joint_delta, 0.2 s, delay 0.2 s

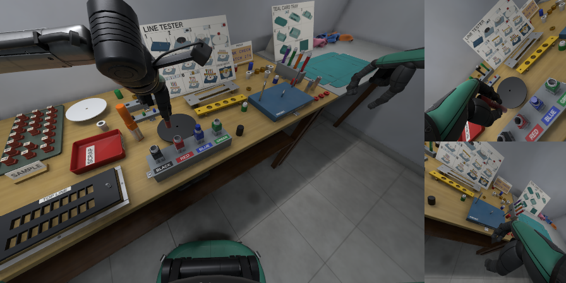R joints 98 93 -70 108 93 -69 4, 491 -423 200, 0 0 -100, 98 20 0, 47, tips 15 16 125, 24 77 125, 6 78 125, -9 41 66, -21 39 60. L joints 115 48 -91 128 66 -95 94, 467 112 171, 0 0 -100, -96 -27 0, 7, tips 16 -36 124, 24 -56 126, 6 -59 125, -10 -42 56, -22 -42 51. Torso joints 185. Base. Camera 169 -3 423, 62 -2 -78, -3 -100 1

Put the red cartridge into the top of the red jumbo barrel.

R499500499501500502500499t500500500i500500500m500499500r500500500l500500500 L503465493532511478564493t501489496i499505498m500507497r500501500l501500500 T501 B500500500
